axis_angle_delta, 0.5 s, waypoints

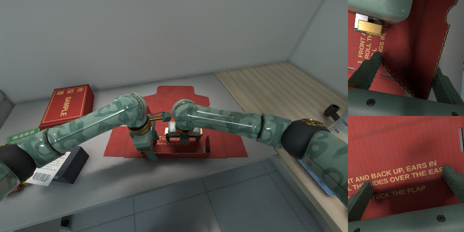R 497 -37 17, 23 0 -97, 0 -100 0, 109. L 433 70 58, 0 -24 -97, -100 1 0, 74. Base. Head 0 48. Camera 145 0 548, 67 0 -74, 0 -100 0

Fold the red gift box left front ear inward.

right position: 0.1 -0.1 -0.7; rotation: -1.00 0.00 -0.04 0.5; gripper: 11.0
left position: 2.3 0.7 4.4; rotation: -1.00 0.00 -0.01 1.5; gripper: 11.0
